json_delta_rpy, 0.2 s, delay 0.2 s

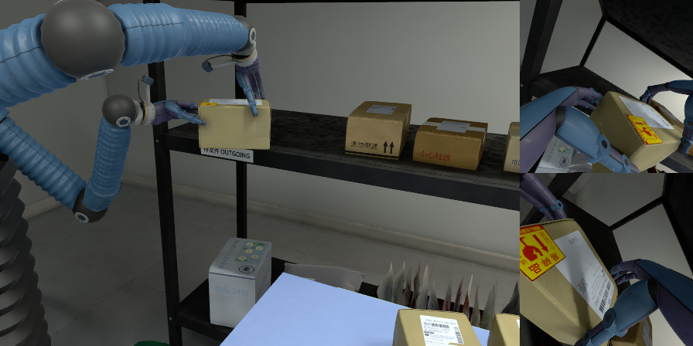R 842 -46 492, 29 0 -96, 27 96 8, 116, tips 14 -28 138, 22 112 142, 5 113 142, -11 113 137. L 704 -8 460, 93 -27 -26, -28 -96 0, 116, tips 15 26 139, 22 -113 141, 5 -113 141, -11 -114 136. Camera 489 -1220 731, 28 90 -34, 95 -30 1

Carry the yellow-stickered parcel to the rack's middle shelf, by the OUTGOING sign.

{"right": {"position": {"x": 19.1, "y": 43.8, "z": -2.0}, "rotation": {"roll": 0.1, "pitch": -0.1, "yaw": 3.3}, "grip": 0.95}, "left": {"position": {"x": 16.9, "y": 34.9, "z": -2.4}, "rotation": {"roll": 0.1, "pitch": 0.0, "yaw": 3.4}, "grip": 0.94, "thumb": {"thumb_x": -1.1, "thumb_y": 0.4, "thumb_z": 0.2}}}
